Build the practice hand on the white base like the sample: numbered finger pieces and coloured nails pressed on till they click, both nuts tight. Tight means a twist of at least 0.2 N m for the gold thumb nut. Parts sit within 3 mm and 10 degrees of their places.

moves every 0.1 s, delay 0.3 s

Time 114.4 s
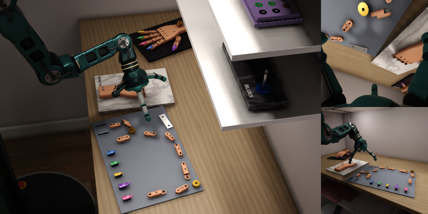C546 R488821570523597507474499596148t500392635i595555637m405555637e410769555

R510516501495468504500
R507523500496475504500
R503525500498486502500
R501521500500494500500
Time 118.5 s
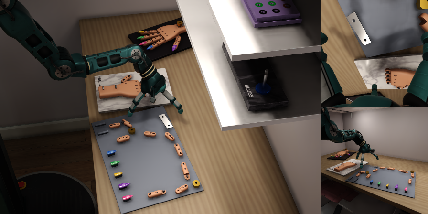C546 R498834576508600504414504551148t500392635i594555637m405555637e419766557

R496505494
R498507497
R500507499
R501505501
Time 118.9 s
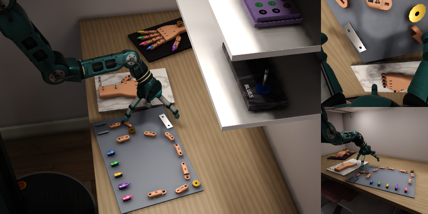C546 R494836571508600504414504551148t500392635i594555637m405555637e414768554

R501502501
R501501502
R502501503
R503501504
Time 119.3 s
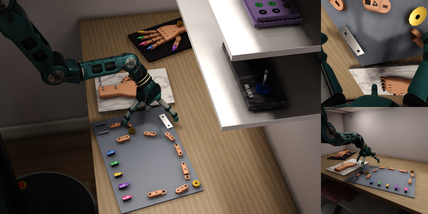C546 R494838571507600504414504550148t500392635i595555637m405555637e415768554

R503500505
R503500505
R503501505i497498502
R503501505
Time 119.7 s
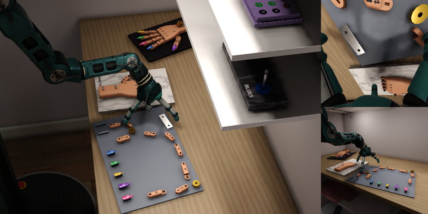C546 R495838572507600504414504550148t500392635i596556636m405555637e416767555

R502501504
Ri497498502
hold
hold
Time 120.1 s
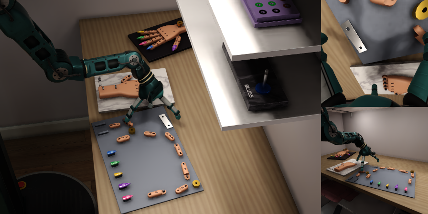C546 R496837573506600503413504550148t500392635i595555637m405555637e418766556

hold
hold
R501503502
R502503504
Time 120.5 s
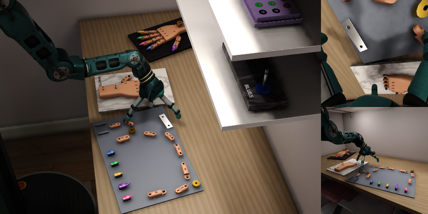C546 R497837574506600503413504550148t500392635i595555637m405555637e418766556

R503503505
R502504504
R502504503
R501504502
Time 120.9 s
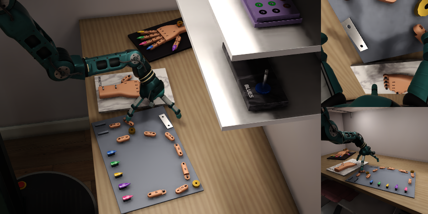C546 R497837574506600503414504550148t500392635i595555637m405555637e419766557

R501504502
R501504501
R500501500
R500498500
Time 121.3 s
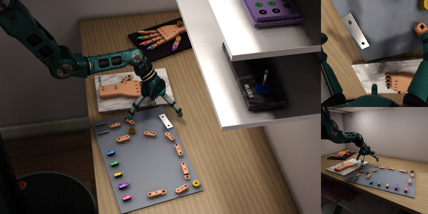C546 R498838576506600504414504551148t500392635i593554638m405555637e421765558

R500496500i501500500
R500493500
R500489500i501501499
R500488500500500500500
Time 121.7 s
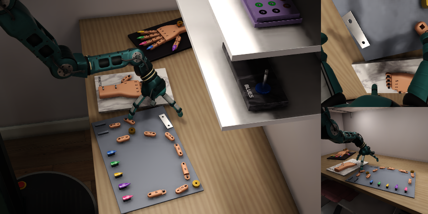C546 R499837577507600504414504551148t500392635i593554638m405555637e420765558

R500492500
hold
hold
hold
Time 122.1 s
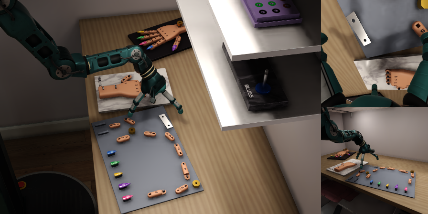C546 R499833577507600504414504551148t500392635i594554638m405555637e419765557

R500492500
R499482499
R494475497
R489474494
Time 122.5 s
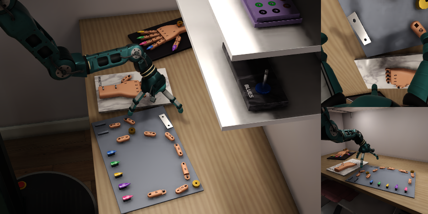C546 R499832577507600504414504551148t500392635i594554638m405555637e419765557

R486482492
R484492492
R490497495
hold
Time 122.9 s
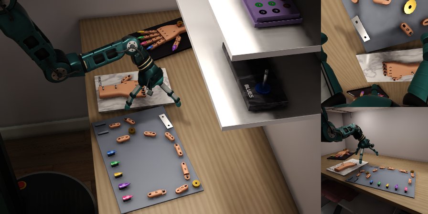C546 R495822574508600504414504551148t500392635i594554638m405555637e414768555

R500501500
hold
hold
hold
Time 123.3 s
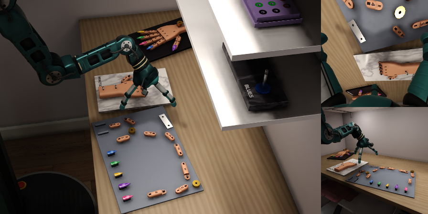C546 R492821573507600504414504551148t500392635i594554638m405555637e412768554

Rt500501501i500500501m501499501
Rt500507506i495497504m506496505
Rt500515512i487492510m514492511
Rt500516513i481489513m518489513
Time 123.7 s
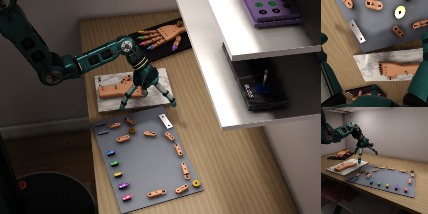C546 R492821573507600504414504551148t500392635i594554638m405555637e412768554

Rt500518511i484491511m517490511
hold
Rt500508504i495497503m505497503
hold
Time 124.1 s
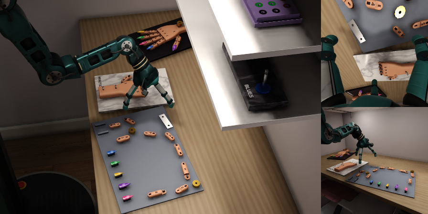C546 R492821573507600504414504551148t500409649i578545650m422545650e412768554

hold
R499500499500502500500t500505500i495497500m506497500
R498500499500504500500t500510499i490494500m510494500
R497500499500505500500t500510500i490494500m510494500
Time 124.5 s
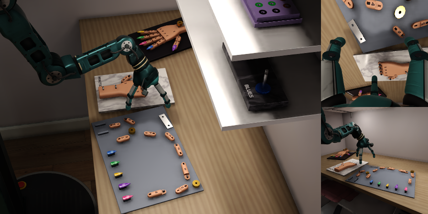C546 R492821573507600504414504551148t500417653i573542652m427542652e412768554

R497500498500505500500t500509500i491495500m510494500
R496500498500506501500t500506500i490494500m510494500
R496500498500508501500t500505500i490494500m510494500
R495500497500509501500t500505500i490494500m510494500
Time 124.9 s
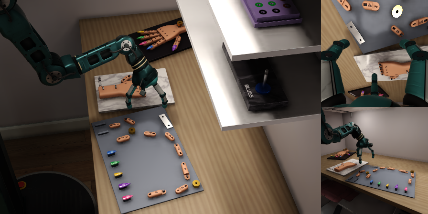C546 R491821573508600504417504556127t500428653i562536653m438536653e411769554

R494500497500509501500t500506500i490494500m510494500
R494500497500510501500t500508500i490494500m510494500
R494500496500511501500t500508500i490494500m510494500
R493500496500512501500t500509500i490494500m510494500
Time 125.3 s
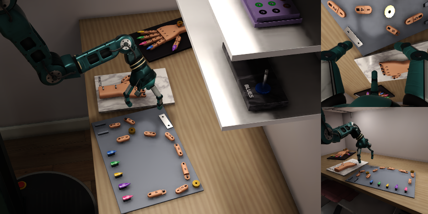C546 R489821571507600503425503566104t500435653i550529653m451529653e411769554

R493500497500512501500t500509500i490494500m510494500
R493500497500511501500t500509500i489494500m511494500
R493500497500511501500t500509500i489494500m511494500
R493500496500512501500t500512500i489494500m511494500
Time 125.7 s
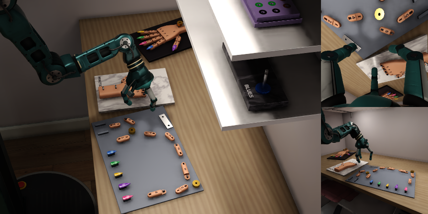C546 R486821570506600502436502577081t500445653i540523653m461523653e411768555

R493500496500512501500t500512500i490494500m510494500
R494500496500511501500t500513500i495497500m505497500
R494500496499511501500t500513500i496497500m504498500
R493499496499512501500t500507499i498499499m502499499
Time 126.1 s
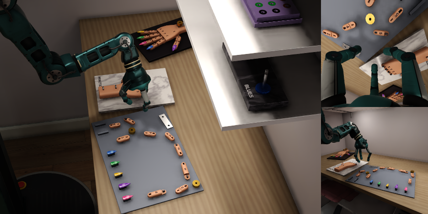C546 R482821568505600502453501588050t500459653i526515653m475515653e412768555

R493500497500512501500i493496498m507496498
R493500497500512501500t500503500i499499500m501500500
R493500497500511501500t500502500i499499500m501499500
R494500496500511500500t500506498i496498498m504498498
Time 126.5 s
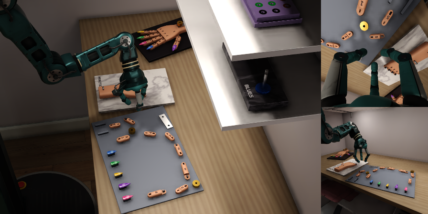C546 R480821567504600500469501595036t500470652i521512652m479512652e412768555

R494501496500512500500t500503500i501501500m498501500
R493502496500512501500
R493503497500511501500
R494504497499511500500
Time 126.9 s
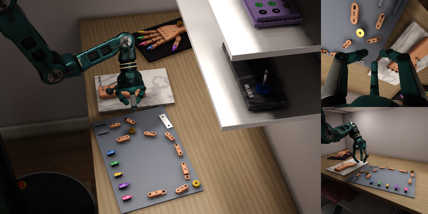C546 R477821565504600499487501599028t500475651i518510651m482510651e412768555

R494506497499510500500
R494509497500509501500
R495511497500508501500
R497511498500505500500
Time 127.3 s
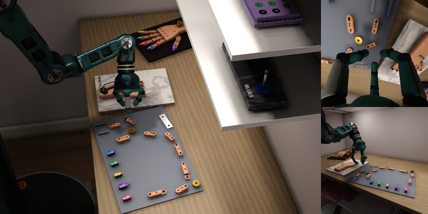C546 R474823564503600498503502600033t500475652i521512652m479512652e412768555

R498510499500503500500
R499509500500502500500
R500506500
R500505500
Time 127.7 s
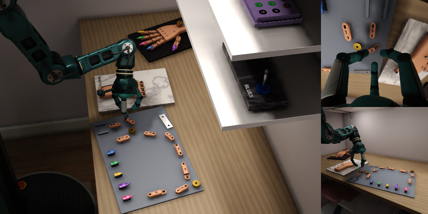C546 R472828563502600498512502599033t500475652i521512652m479512652e412768555

R500504500
R500503500
R500502500
R500502500
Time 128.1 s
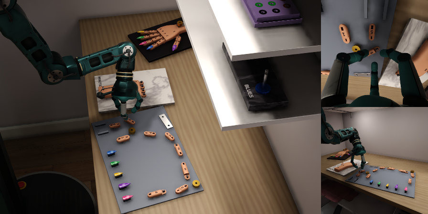C546 R472830563503600498513502599033t500475652i521512652m479512652e413768555

R500502500
R500502500
hold
hold
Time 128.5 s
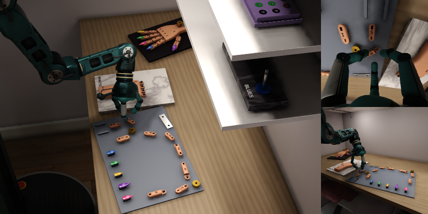C546 R472831563503600498513502599033t500475652i521512652m479512652e413768555

hold
R500505500
R499511500
R499513500
R500511500
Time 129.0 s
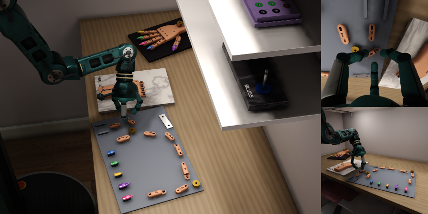C546 R472832563503600498512502599033t500475652i521512652m479512652e413768555

R501509501
R500507500
hold
hold
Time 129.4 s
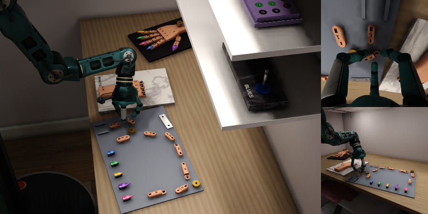C546 R472837563502600498513502599033t500475652i521512652m479512652e413768555

Rt500503500i498499500m502499500
Rt500505500i496498500m503498500
Rt500505500
Rt500505500i496498500m504498500
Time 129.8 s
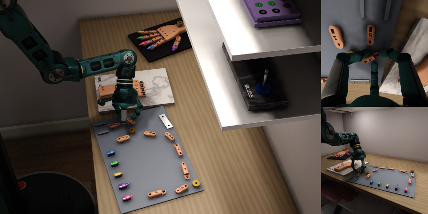C546 R472838563503600498512502599032t500476652i521512652m479512652e413768555

Rt500505500i496498500m504498500
Rt500505500i496498500
Rt500505500i496498500m504498500
Rt500501500i499500500m501500500
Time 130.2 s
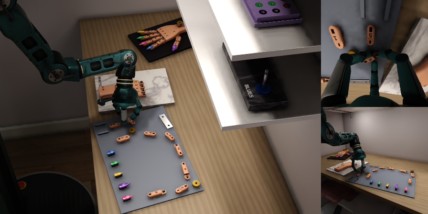C546 R472838563503600498512502599023t500481653i517510652m482510652e413768555

Rt500504498i495497498m505497498
Rt500505497i493496496m507496496
hold
Rt500506498i493496497m507496497
Rt500506497
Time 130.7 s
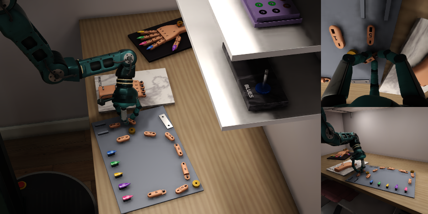C546 R472838563503600498512502599018t500484653i515509653m484509653e413768555

R500496500
R500491500
R500486500
R500484500t500502500i499499499m502499499
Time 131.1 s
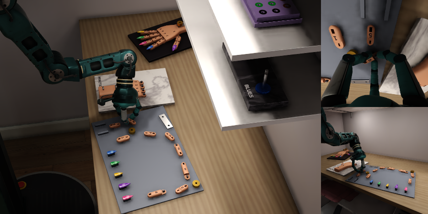C546 R472838563503600498512502599016t500485652i513508652m485509652e413768555

R500489500i499500500m501499500
Rt500496503i503502503m497502503
Rt500501502i501501503m499500503
Ri500500502m501500502
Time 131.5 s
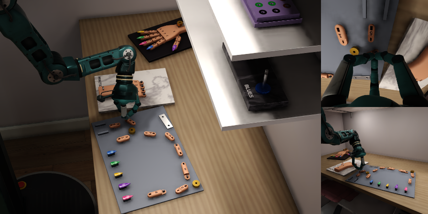C546 R472832563503600498512502599004t500490650i508505649m491505650e412768555

R500500500t500504501i497498501m503498501
Rt500501500i501500500m500500499
Rt500491500i506504500m494503500
Rt500485500i512507500m489506500
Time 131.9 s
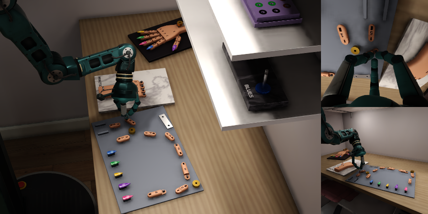C546 R472832563503600498512502599005t500491652i509505652m490506653e412768555

Rt500486500i511507500m489506501
hold
Rm496502500
hold
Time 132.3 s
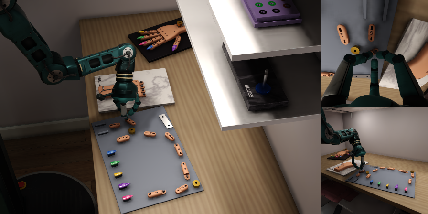C546 R472832563503600498512502599021t500481653i516509652m484509652e412768555

Rt500499500
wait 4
R501502499501502502500
R502504499502504503500
R503507498503505503500
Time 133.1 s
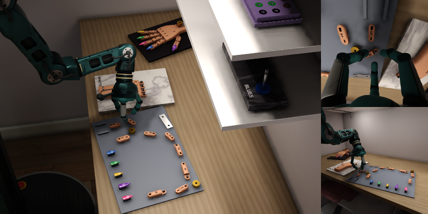C546 R472832563503600498512502599033t500475653i521512652m479512653e412768555

R502509499503504503500
R501510499
R501510500
R500508500500501500500
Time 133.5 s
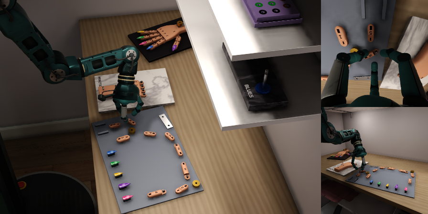C546 R472834563499600501517499598033t500475653i521512652m479512653e415767555

R500506500
R500504500
hold
hold
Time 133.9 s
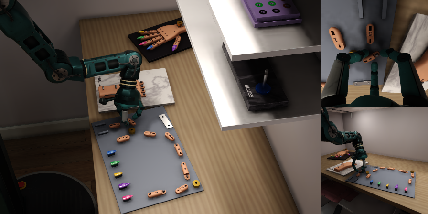C546 R473838562498600502520498598033t500475653i521512652m479512653e417766555

Rt500503500i498499500m503499500
Rt500505500i496498500m504497500
Rt500505500
Rt500505500i496498500m505497500
Rt500505500i496497500m505497500
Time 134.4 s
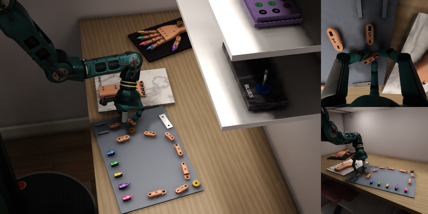C546 R473839563498600502520498598031t500476653i521512652m480512653e418766555

Rt500505500i496497500m505497500
Rt500503500i498499500m502499500
Rt500503498i496498497m505497497
Rt500505497i494496496m507496496
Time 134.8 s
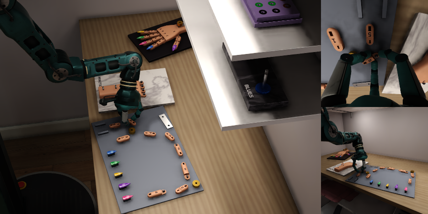C546 R473839563498600502520498598021t500482653i517510653m484509653e417766555

hold
R500500500i495497498
R500498500
R500496500
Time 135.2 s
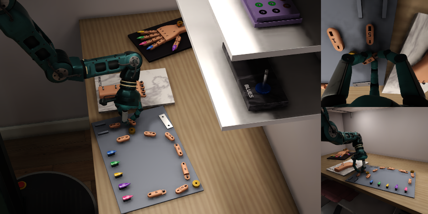C546 R473839563497600502520498598017t500483652i515508652m486508653e417766555

R500495500
R500495500m507496496
R500497500
hold
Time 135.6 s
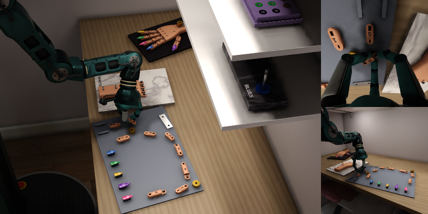C546 R473838563498600502520498598017t500483652i514508652m486508653e417767555

hold
R500496499
R500492500
R500490500
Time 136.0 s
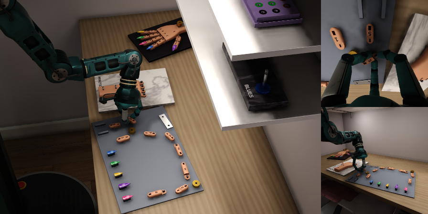C546 R473837563498600502520498598017t500483652i514508652m486508652e417767555

R500490500500501500500
R501493502500506498500
R503497505501513494500
R505499508504520489500t500506497i496497498m506495497
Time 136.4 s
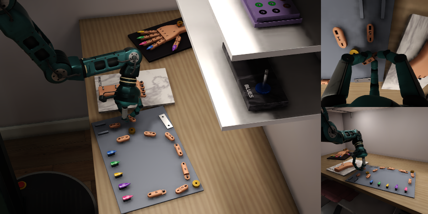C546 R473834562498600502520498598017t500483652i514508652m486508652e417767555

R505499510507524485500m506495497
R506500511509528485500i496497498m506495497
R506500512510530488500m506495497
R508500512511531492500t500505498m506495497
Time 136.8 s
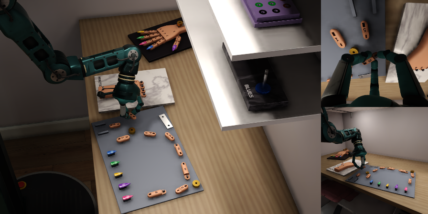C546 R474832565507600504537493593017t500483652i514508652m486508652e415767554

R509500513511532496500m506495497
R510500513511532500500m506495497
R510500513511533503500m506495497
R510500513509533506500m506494497
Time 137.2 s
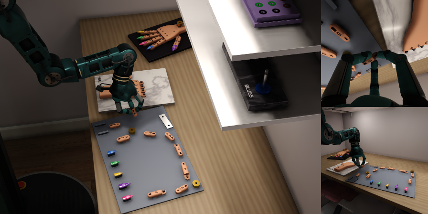C546 R477832570529595510569472566017t500484652i514508652m486508652e412769553

R510500513507532510500m506494497
R510499513504530514500i496497498m506494496
R510499513501529516500i497497498m506494496
R510500513500530514500m506494496
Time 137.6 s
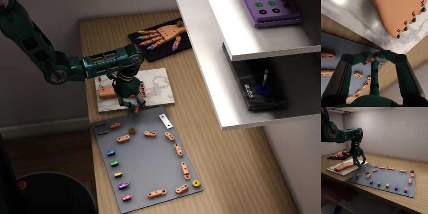C546 R482832576529595508594470515017t500483652i514508652m486508652e422765554

R510500512500532509500m506494497
R509499512501533504500m506494497
R508499513503533500500i497497499m506494497
R508500513503534497500m506494497
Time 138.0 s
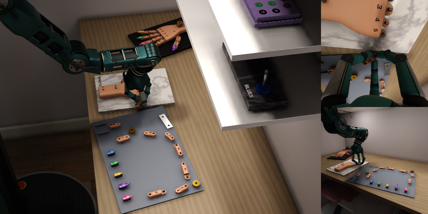C546 R486832582511599501595490470017t500483652i514508651m486508652e436756558

R509500513503534497500t500506497m506494496
R509500514504533497500m506494496
R508500513504531497500m506494496
R506501510503525498500t500505498m506494497
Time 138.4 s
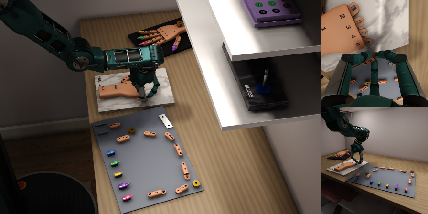C546 R490832587511599499572492432017t500483652i514508652m486508652e435757557

R504501506503518499500m506494497
R503503503502510499500m506494497
R501505501t500506497m506494496
Rm506494496
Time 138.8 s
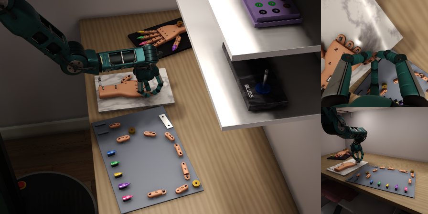C546 R494832593513599499532494405017t500484652i514508652m486508652e430760557

Rm506494496
Rt500505498i497498499m506494497
Ri497498499m506494497
R500500500m506494497
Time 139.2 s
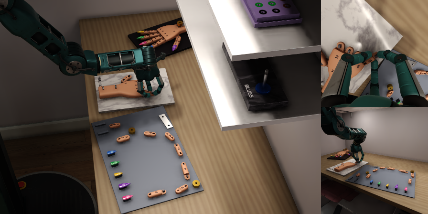C546 R494833593514599499526495404017t500484652i514508652m486508652e430760557

Rt500506497m506494496
Rm506494496
Rm506494496
Rt500505498i497497498m506494496
R500500500499500499500i497497498m506494496
R500500500499500498500i497497498m506494496
